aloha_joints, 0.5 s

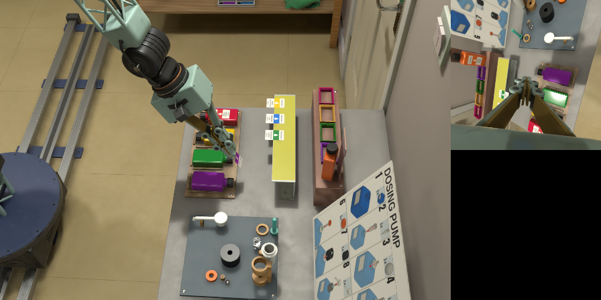R joints 11 50 104 2 -3 77, 953 -178 129, 48 -10 -87, -87 -3 -48, 0. Torso joints 166. Camera 1080 -990 1204, -10 60 -80, 99 8 -6
[0.191, 0.865, 1.815, 0.038, -0.054, 1.341, 0.00, 0.166]

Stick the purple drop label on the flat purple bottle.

[0.251, 0.896, 1.719, 0.208, 0.255, 1.161, 0.00, 0.166]
